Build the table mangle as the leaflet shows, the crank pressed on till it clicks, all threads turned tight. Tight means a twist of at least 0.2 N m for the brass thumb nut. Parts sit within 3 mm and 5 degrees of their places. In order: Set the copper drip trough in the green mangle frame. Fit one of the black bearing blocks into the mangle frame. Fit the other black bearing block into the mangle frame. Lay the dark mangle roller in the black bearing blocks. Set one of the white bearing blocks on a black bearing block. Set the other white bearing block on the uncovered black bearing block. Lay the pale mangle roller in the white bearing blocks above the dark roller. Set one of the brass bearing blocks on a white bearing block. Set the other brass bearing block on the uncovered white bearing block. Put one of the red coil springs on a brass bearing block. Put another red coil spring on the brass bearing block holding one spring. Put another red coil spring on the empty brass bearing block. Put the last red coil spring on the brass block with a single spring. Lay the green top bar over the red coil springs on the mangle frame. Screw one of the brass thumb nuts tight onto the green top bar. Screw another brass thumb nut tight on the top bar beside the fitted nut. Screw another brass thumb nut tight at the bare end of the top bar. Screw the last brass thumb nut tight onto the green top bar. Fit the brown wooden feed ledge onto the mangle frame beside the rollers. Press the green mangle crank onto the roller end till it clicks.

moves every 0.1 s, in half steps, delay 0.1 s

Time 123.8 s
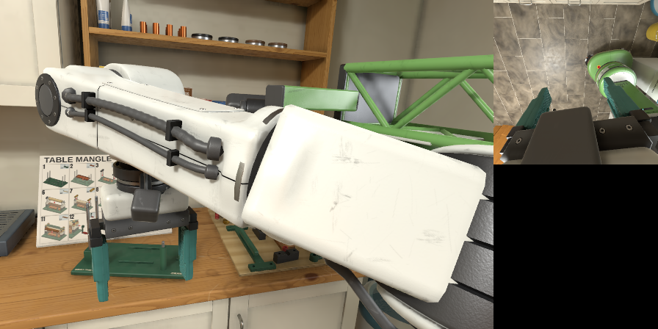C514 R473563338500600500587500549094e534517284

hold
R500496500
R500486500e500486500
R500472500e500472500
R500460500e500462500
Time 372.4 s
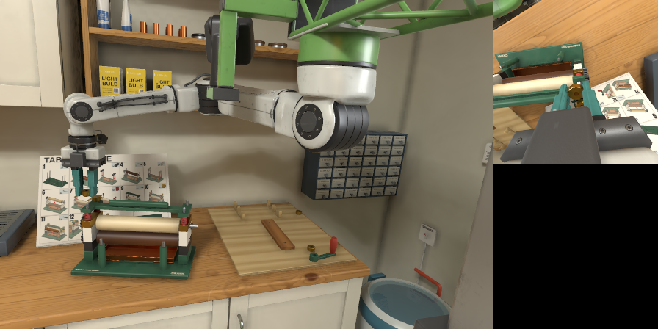C514 R396575450500600500401500483026e479504467

R500500500500402500500e501510502
R502498499500402500500
R502498499500402500500e501504502
R500500500500408500500
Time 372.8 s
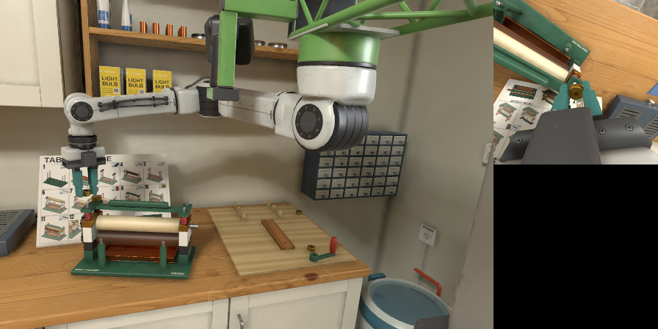C514 R396575450500600500445500417026e479506467

R500500500500442500500
R502500499500478500500
hold
R500498500
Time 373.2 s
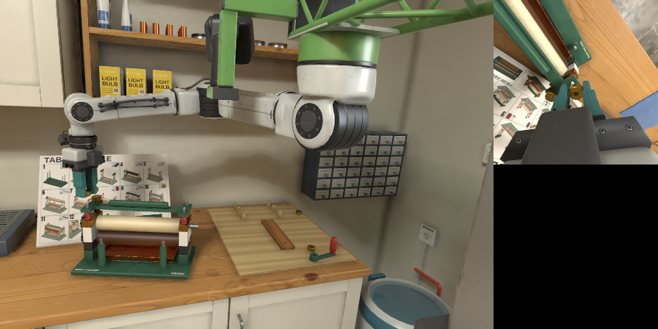C514 R396575450500600500468500405026e480507467

hold
R497504505500492500500
R492514515500478500500e494508495
R490522516500468500500e489510493
R493522511500464500500e493512498
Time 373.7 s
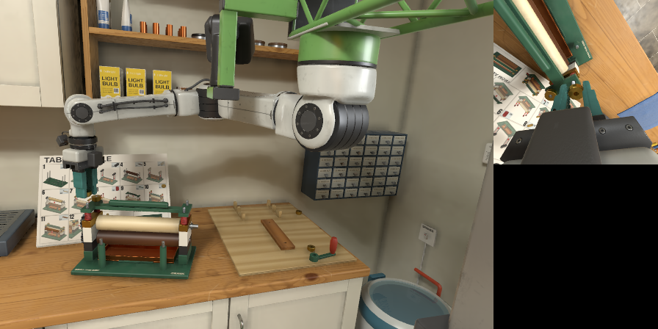C514 R395577452500600500478500402026e479509467

R497520505500464500500e499512498
R501520502500464500500e498514501
R499518498500464500500e500510500
R499518498500464500500
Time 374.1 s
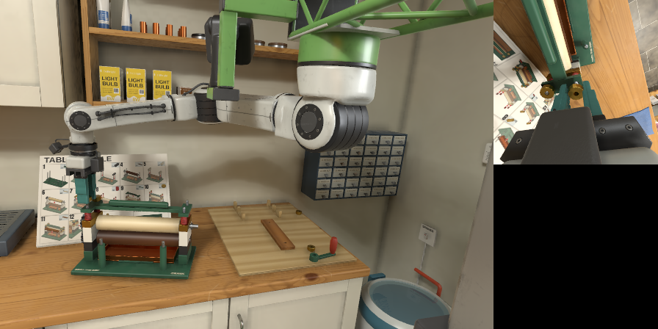C514 R394582453500600500505500400026e478511466

R499514498500472500500
R500506500500486500500
hold
hold
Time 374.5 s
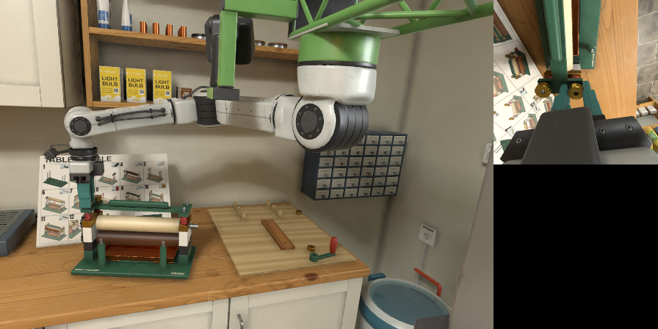C514 R394584453500600500521500402025e478512466

R499502498501544502500
R499502498501586502500
R499502498498606501500e500494500
R499502498498608501500
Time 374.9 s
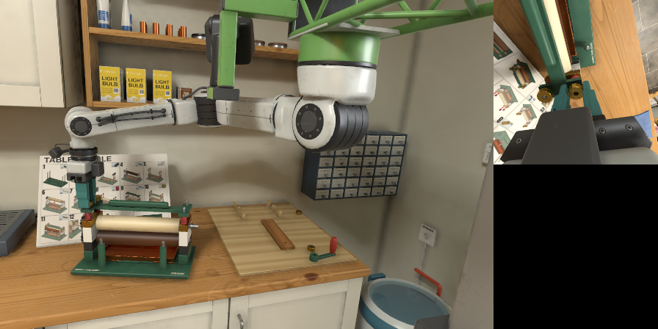C514 R394584453500600500482500402025e478512466

R499502498500608500500
R499502498500608500500e498500499
R499502498500608500500
R499500498500608500500e500494500
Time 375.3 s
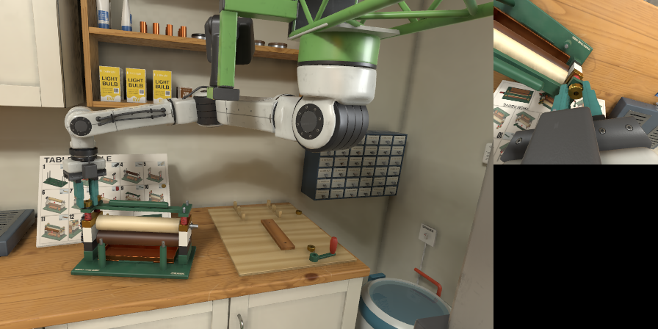C514 R394584453500600500418500443025e478512466

R499500498500608500500
R499500498500606500500e498496499
R499500498500606500500
R499500498500606500500e498496499
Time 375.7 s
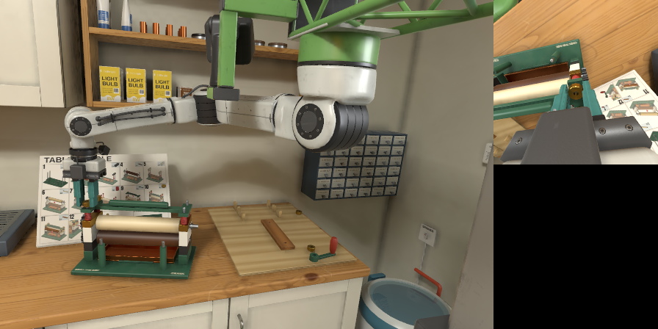C514 R394584453500600500400500508025e478511466

R499500498500606500500
R499500498500608500500e498492501
R499500498501608502500
R500500500500606500500
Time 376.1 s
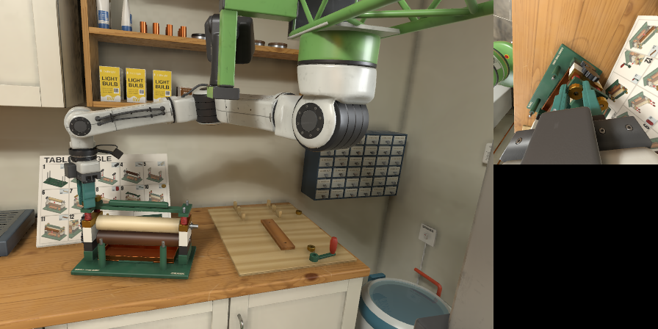C514 R394584453500600500443500582024e478510466

R502500499500606500504
R502500499500606500500
R502500499500606500500
R502500499500606500500
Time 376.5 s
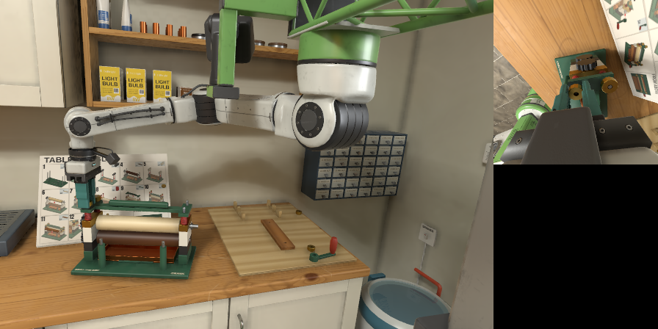C514 R394584453500600500517500599024e478512466

R501500498500608500500
R501500498501608502500
R501500498501606502500
R501500498500606500500
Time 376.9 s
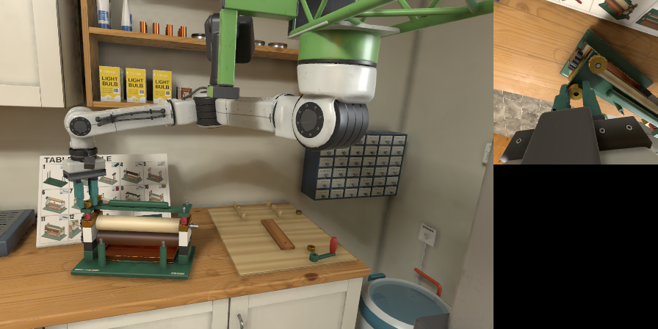C514 R394584453500600500582500557024e478514466

R501500498498606501500
R501500498498606501500
R499500496498606501500
R499500496500604500510
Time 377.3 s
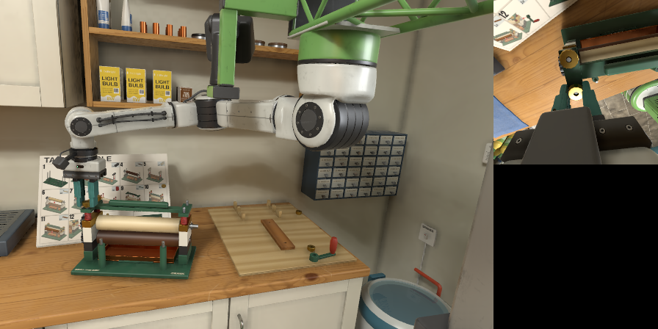C514 R394584453500600500599500483024e479516466

R499500496500590500507
R499500496498568501500
R499500498499514502500
R498500499499458502500
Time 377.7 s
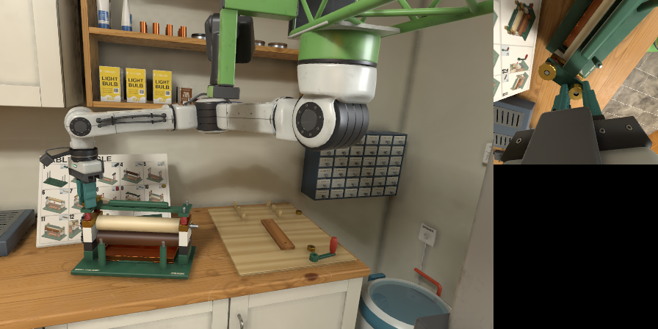C514 R394584453500600500574500433027e479518466

R500498500500418500500
R500498500500398500500
R500498500500388500500
R500500500500386500500
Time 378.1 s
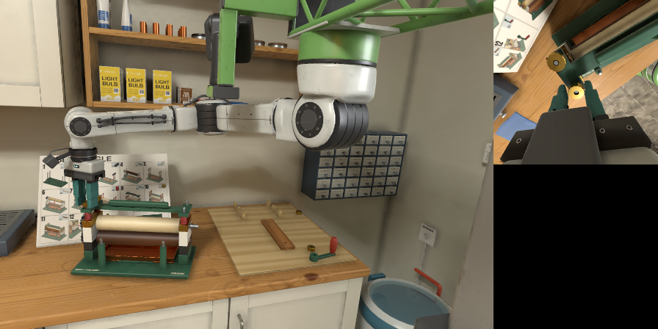C514 R394584453500600500599500488031e479519466

R502500499500386500500
R502500499500386500500
R500498500500386500500
R500500500500386500500
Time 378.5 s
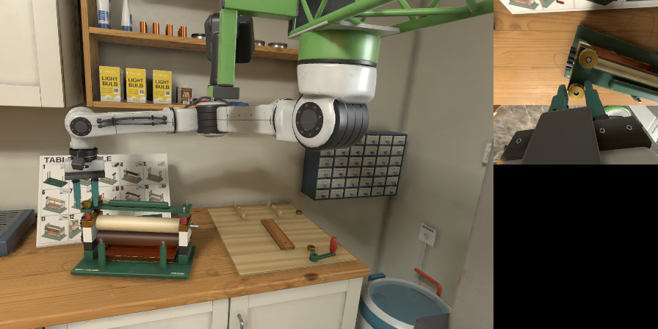C514 R394584453500600500575500566031e479520466

R500500500500386500500
R500500500502386499500
R500498500502386499500
R502498499500386500500
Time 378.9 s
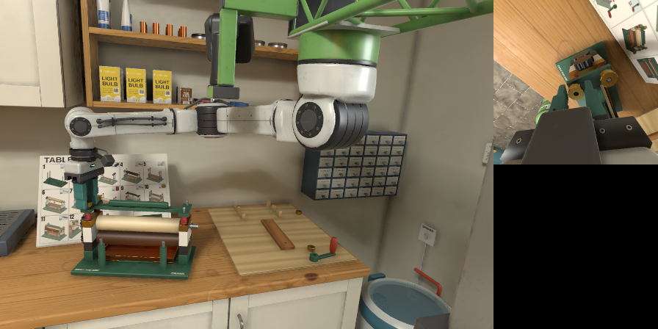C514 R394584453500600500501500600031e479521466

R500498500500386500500e492418500
R500500500500386500500
R501494504500388500500e496468499
R502502499500386500500
